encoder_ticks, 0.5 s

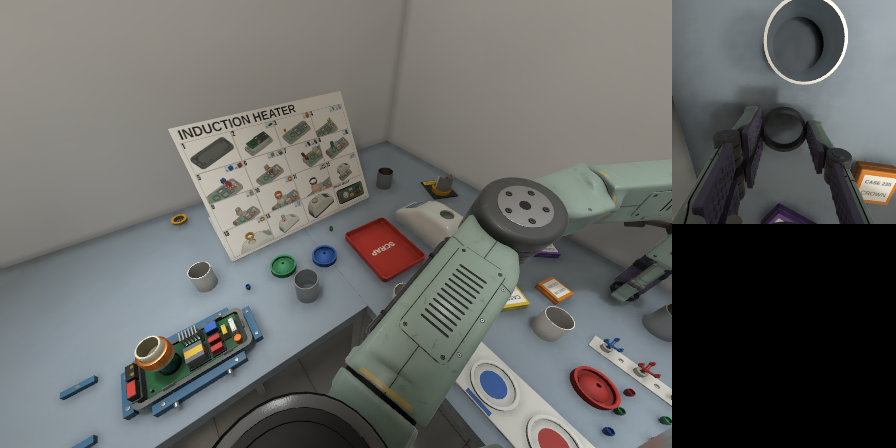R joints 57 105 96 51 74 95 -120, 309 -663 38, 0 0 -100, -22 98 0, 39. Torso joints 582. Base. Camera 234 -27 467, 69 -24 -68, -32 -95 0
2695,3248,3143,2628,2888,3126,679,39,582,0,0,2048

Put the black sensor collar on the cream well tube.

2518,3340,3042,2854,2825,3182,602,37,582,0,0,2048
